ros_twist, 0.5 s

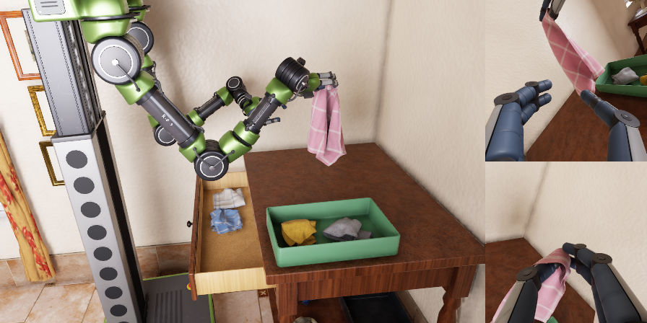R 715 -78 1237, 91 40 -14, 40 -72 57, 0, tips 0 -4 145, 12 3 147, -12 3 147. L 582 95 1095, 77 -64 -6, -49 -52 -70, 43, tips 0 31 145, 12 -29 147, -12 -30 147. Base. Camera 249 -1213 1542, 12 89 -43, 99 -16 -5

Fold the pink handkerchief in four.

right_twist: {linear: {x: 0.001, y: 0.011, z: 0.000}, angular: {x: 0.00, y: 0.00, z: 0.23}}
right_gripper: {position: 0.000}
right_thumb: {thumb_x: 0.000, thumb_y: 0.000, thumb_z: 0.000}
right_index: {index_x: 0.000, index_y: 0.000, index_z: 0.000}
right_middle: {middle_x: 0.000, middle_y: 0.000, middle_z: 0.000}
left_twist: {linear: {x: 0.005, y: -0.046, z: -0.032}, angular: {x: -0.34, y: 0.20, z: -0.10}}
left_gripper: {position: 0.044}
left_thumb: {thumb_x: 0.000, thumb_y: 0.000, thumb_z: 0.000}
left_index: {index_x: 0.000, index_y: 0.000, index_z: 0.000}
left_middle: {middle_x: 0.000, middle_y: 0.000, middle_z: 0.000}
cmd_vel: {linear: {x: 0.000, y: 0.000}, angular: {z: 0.000}}
